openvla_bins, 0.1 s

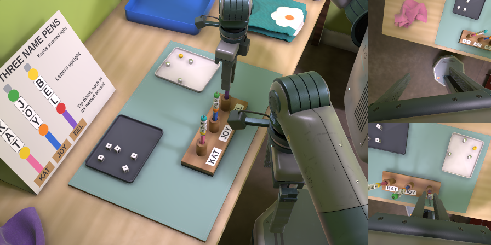R 122 -114 1341, 0 64 77, 37 -71 60, 24. L 166 131 887, 0 64 77, 3 -77 64, 128. Base. Camera 1098, 0 -64 -77

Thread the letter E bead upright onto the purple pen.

126 127 128 128 128 128 57 128 128 128 128 128 128 255 128 128 128
